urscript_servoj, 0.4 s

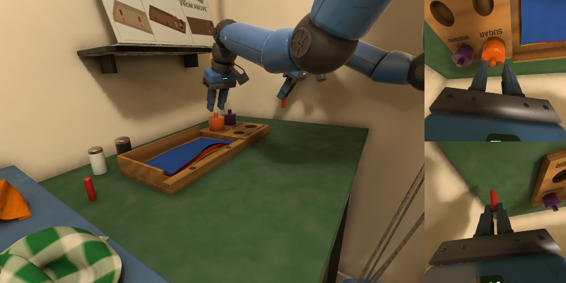R joints 19 -3 119 7 -85 -13, 498 -330 117, 52 -4 -85, 8 100 0, 13. L joints -28 30 76 -2 -84 6, 624 -64 115, 35 -14 -93, 37 93 0, 30. Torso joints 683. Base. Camera 170 531 249, 59 -74 -33, -79 -61 -6
servoj([0.3334, -0.0542, 2.0738, 0.1305, -1.4858, -0.2252]) # right
rq_move(221) # right
servoj([-0.4904, 0.5185, 1.3289, -0.0428, -1.4620, 0.1059]) # left
rq_move(173) # left
set_torso([0.683])
set_base([0.000, 0.000, 0.0000])

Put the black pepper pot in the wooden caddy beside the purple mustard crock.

rq_move(234) # right
servoj([-0.3926, 0.4180, 1.5049, -0.0254, -1.5093, 0.0581]) # left
rq_move(143) # left
set_base([0.000, 0.000, 0.0004])
